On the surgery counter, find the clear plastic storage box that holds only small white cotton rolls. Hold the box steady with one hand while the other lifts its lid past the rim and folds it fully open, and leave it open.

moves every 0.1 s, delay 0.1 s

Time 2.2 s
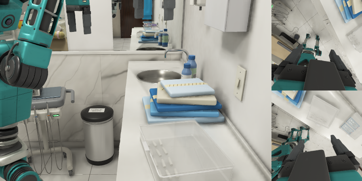C521 R514513424500600500570500429094e447479445 L447531503500600500570500429094e382489534

hold
Le497496495
Le493490488
Le491486482
Le491486479
Le491488479
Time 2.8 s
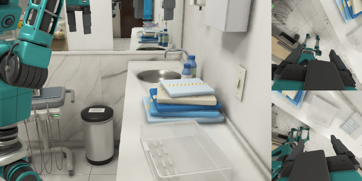C521 R514513424500600500570500429094e447479445 L447531503500600500570500429094e379486530

R500501500500500500478 L500501499500501499460e492490481
R498506499500502500500 L502506495498503497460e494496496
R496513497500504500500 L504513489495506494460e494500510
R495522497500506501500 L506524483492509491460e493503517
R493530496499507501500 L506531477490510489460e494505519
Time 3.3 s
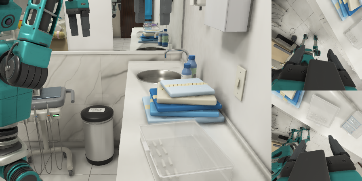C521 R513517423500600500567500426075e446479447 L448536500506600495565492424074e375482525

R492535494499507501500 L507535472488510488460e498507520
R492537494500507500500 L507536471487510488460e503510520
R492537495500507500500 L508537471486508489460e507513520
R492537494499507501500 L508537471485507489460
R493537495499507501500 L509537471485504489466
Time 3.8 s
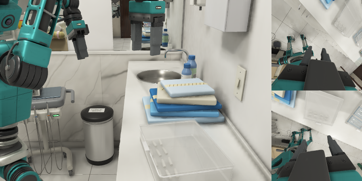C521 R508536420498600499557500418072e443481452 L452556484524592469546461420029e376487535

R493537495500507501500e504504507 L509536471484502489500
R493537495500507501500e505504505 L509536471484499489500
R494538495499507501500e507505505 L510535472484495490500
R495538496499507501500 L511536473484493491500
R495538496500507501500 L512536474485491491500
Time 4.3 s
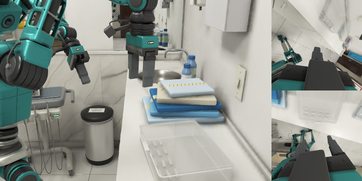C521 R505557418496600499545500411072e446484457 L457575468541573445536432437000e386497542

R495538496500507500500 L513536475487489490500e533514474
R496538496499507500500 L514536475488488490500e536518469
R497537497499507501500 L515536477489487491500e538530471
R498538498500507501500 L516536478489486491500e538546482
R499538499500507501500 L518536480490485491500e535562492
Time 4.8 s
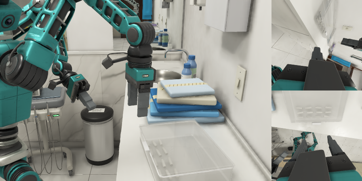C521 R503578416495600498532500405072e454489459 L464595455564549441533413463000e404508529

R500537499500507500500 L519535482491485491500e528573498
R500532499500508500500 L519530485492485490500e519576500
R501525499499507501500e516510497 L517523489493485490500e510571499
R501517500499505501500e512506498 L512515494494488493500e503555499
R501511501500503500500e508504499 L508510497496493495500e500536499
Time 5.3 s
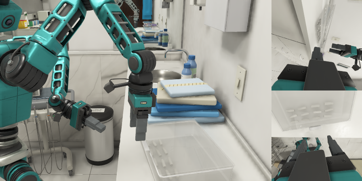C521 R503597415493600498519500402072e466495457 L474611446586527457524404488000e417551527

R500505500 L504505499e499517500
L501501499500499500500
R500500500
hold
R500501500 L501500499
